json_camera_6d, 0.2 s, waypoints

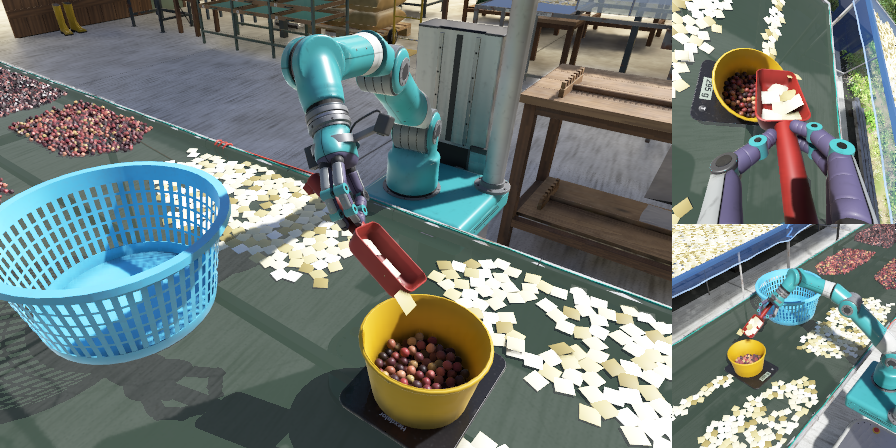R 25 -7 649, 25 95 -18, -48 -4 -88, 12, tips 0 -13 121, 10 12 122, -10 15 123. Camera 608, -2 -83 -55
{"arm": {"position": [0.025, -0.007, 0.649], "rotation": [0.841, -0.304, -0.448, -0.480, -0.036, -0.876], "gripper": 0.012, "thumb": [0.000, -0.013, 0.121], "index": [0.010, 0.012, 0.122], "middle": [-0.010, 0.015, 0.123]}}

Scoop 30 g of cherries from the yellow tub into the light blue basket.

{"arm": {"position": [0.026, -0.002, 0.646], "rotation": [0.902, -0.247, -0.354, -0.381, -0.068, -0.922], "gripper": 0.000, "thumb": [0.000, 0.015, 0.104], "index": [0.010, -0.008, 0.112], "middle": [-0.010, -0.012, 0.108]}}
